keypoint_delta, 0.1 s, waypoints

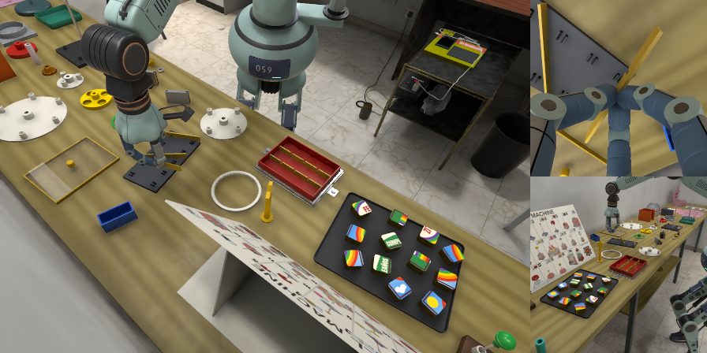R -222 517 459, 0 100 0, -29 0 -96, 0, tips 0 -9 146, 5 4 146, -6 4 145. Base. Camera 609, 3 78 63, 100 -4 0

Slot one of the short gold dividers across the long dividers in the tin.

R533494502500500508502501496t500515491i483489487m518489487
